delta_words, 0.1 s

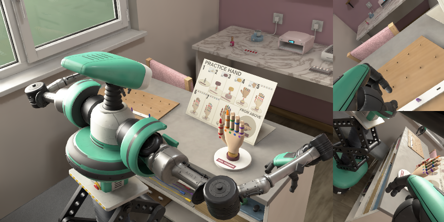R 337 861 913, 1 100 1, -70 0 71, 65, tips 15 7 124, 24 87 126, 7 87 125, -10 41 66, -21 39 60. L -254 921 1692, 2 100 2, -61 3 -79, 7, tips 15 -31 125, 15 -62 125, 7 -43 74, -10 -40 66, -21 -39 59. Base. Camera 1037, -3 52 85, 100 5 0

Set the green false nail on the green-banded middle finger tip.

R right 0 tipaway 0 open 1t500500500i500500500m500500500l500501499 L left 45 down 21 away 30 tipnear 1 ccw 1 tipleft 1 open 1t500500500i500500500m500500500r500500500l501500500 B500500500
